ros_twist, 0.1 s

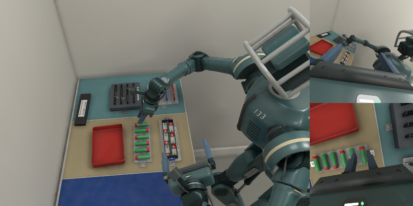R 539 -240 912, 43 1 -90, 1 -100 0, 29. L 397 235 1263, 3 -100 -7, -95 -5 32, 110. Base. Camera 479 796 1996, -1 -72 -69, -100 6 -5

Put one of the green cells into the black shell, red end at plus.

right_twist: {linear: {x: 0.004, y: -0.004, z: -0.081}, angular: {x: 0.04, y: 0.00, z: -0.03}}
right_gripper: {position: 0.029}
left_twist: {linear: {x: 0.000, y: 0.000, z: 0.000}, angular: {x: 0.00, y: 0.00, z: 0.00}}
left_gripper: {position: 0.110}
cmd_vel: {linear: {x: 0.000, y: 0.000}, angular: {z: 0.00}}
